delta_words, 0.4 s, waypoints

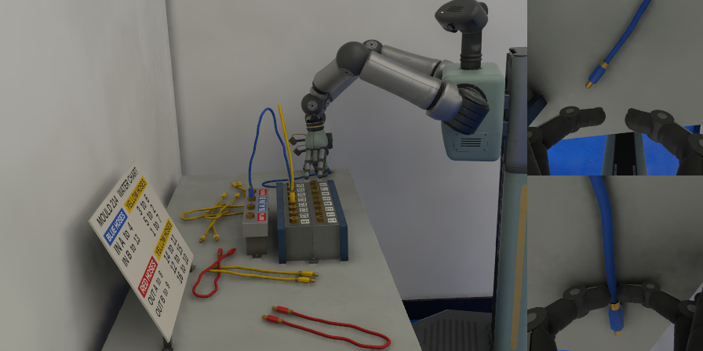R 179 726 2299, 7 99 10, -35 -7 93, 3, tips 0 -12 127, 23 95 136, 0 8 130, -23 87 140. L 162 640 2068, 9 99 -9, 31 5 95, 17, tips 0 18 129, 23 -101 131, 0 -16 131, -23 -103 129. Base. Camera 726, -2 30 95, 100 5 0

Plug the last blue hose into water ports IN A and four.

R right 2 up 11 tipnear 1 ccw 1 tipright 1 close 3t500514492i500496503m500477483r500495503 L left 1 down 1 away 1 tipaway 0 open 1t500500500i500498498m500500500r500500500 B500500500
